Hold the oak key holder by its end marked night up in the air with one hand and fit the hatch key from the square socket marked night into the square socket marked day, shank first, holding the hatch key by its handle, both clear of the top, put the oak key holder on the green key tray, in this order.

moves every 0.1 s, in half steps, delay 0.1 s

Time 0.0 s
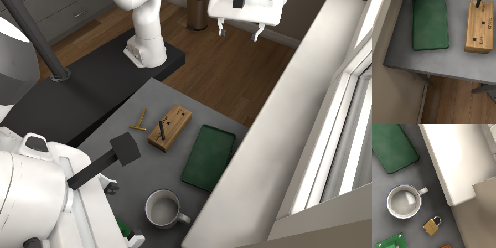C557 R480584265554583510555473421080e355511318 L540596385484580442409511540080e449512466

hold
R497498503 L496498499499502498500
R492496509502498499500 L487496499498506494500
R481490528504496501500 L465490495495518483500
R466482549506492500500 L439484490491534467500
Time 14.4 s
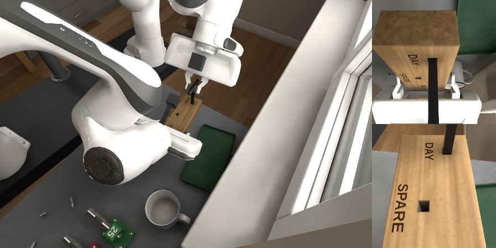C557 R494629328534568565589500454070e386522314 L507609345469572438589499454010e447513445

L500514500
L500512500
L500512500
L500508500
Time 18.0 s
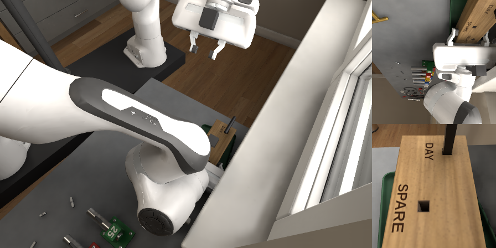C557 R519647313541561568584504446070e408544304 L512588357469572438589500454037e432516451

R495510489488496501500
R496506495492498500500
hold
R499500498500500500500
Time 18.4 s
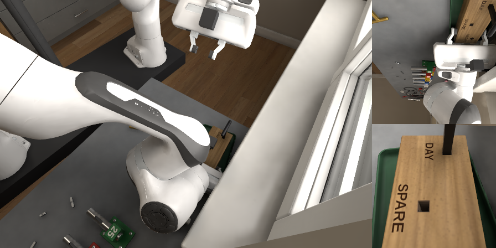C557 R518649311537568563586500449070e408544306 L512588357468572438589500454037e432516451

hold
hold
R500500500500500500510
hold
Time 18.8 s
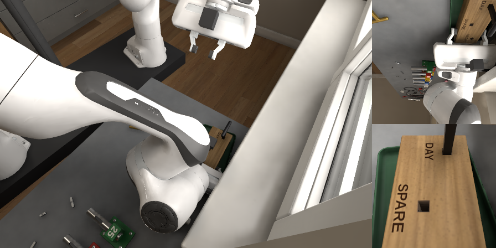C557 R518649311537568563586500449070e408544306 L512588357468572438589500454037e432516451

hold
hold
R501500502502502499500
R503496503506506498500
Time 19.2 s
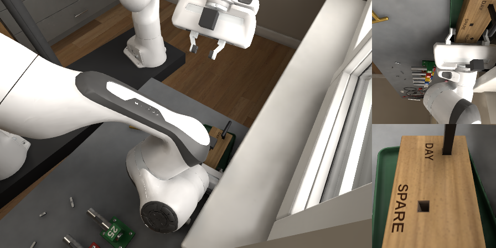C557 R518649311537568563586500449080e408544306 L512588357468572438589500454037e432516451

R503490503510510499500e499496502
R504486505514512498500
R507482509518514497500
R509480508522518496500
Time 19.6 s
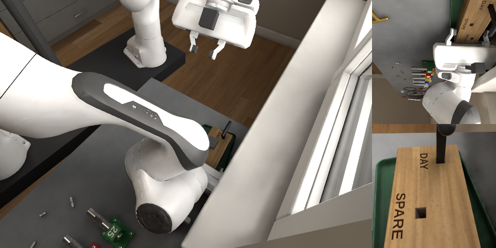C557 R518647312542563565583503444080e408543306 L512588357468572438589500454037e432516451

R509476510524522495500
R510472512526522495500
R510472514526522495500
R508474514522520496500
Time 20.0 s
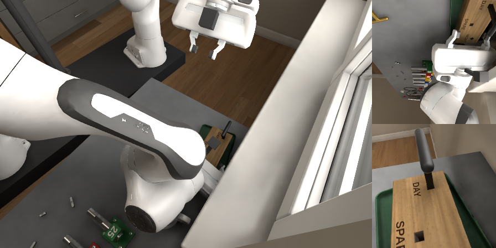C557 R520642314555550567573511432080e406542304 L512588357468572438589500454037e432516451

R502478514516514498500
R496486514509504502500
R481496512499494504500
R467502514490486507500
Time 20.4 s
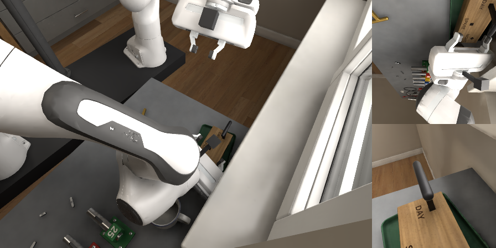C557 R520638317562541567566519427080e403539304 L512588357468572438589500454037e432516451

R452506514485480513500
R444506514484476515500
R439502513482474516500
R438498516484472517500
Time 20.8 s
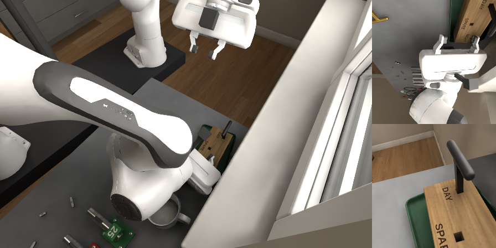C557 R511638320550552570573518434080e400535306 L512588357468572438589500454037e432516451

R444490516486474517500
R456480515488476516500
R470466513492480515500
R484458511496486514500
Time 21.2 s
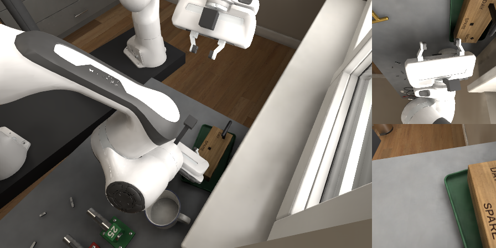C557 R499636323530564571582521447080e395529309 L512588357468572438589500454037e432516451

R495460506499490511500 L500500500
R504468505500494506500
R502480501
hold
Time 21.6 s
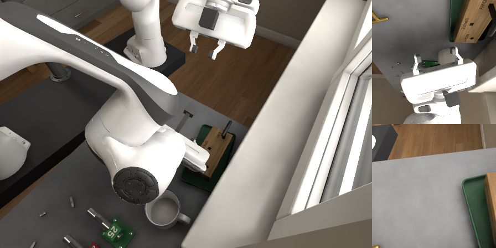C557 R497628325519567572584526453080e392526311 L512588357468572438589500454037e432516451

R502498499
hold
hold
hold
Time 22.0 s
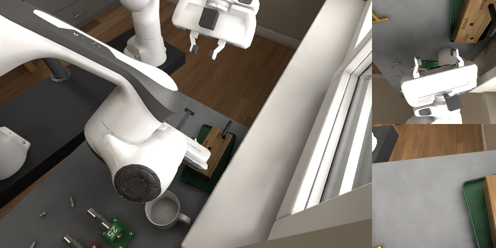C557 R498627325519567572584526453080e391526311 L512588357469572438589500454037e432516451

hold
hold
hold
hold
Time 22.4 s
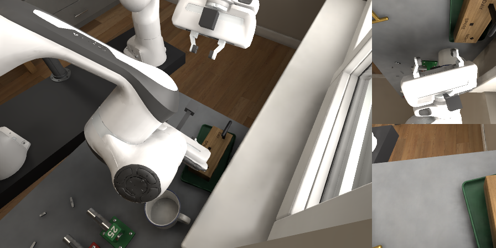C557 R498627325519567572584526453080e391526311 L512588357469572438589500454037e432516451

hold
hold
hold
hold
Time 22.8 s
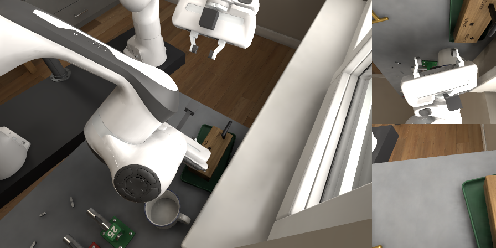C557 R498627325519567572584526453080e391526311 L512588357469572438589500454037e432516451

done
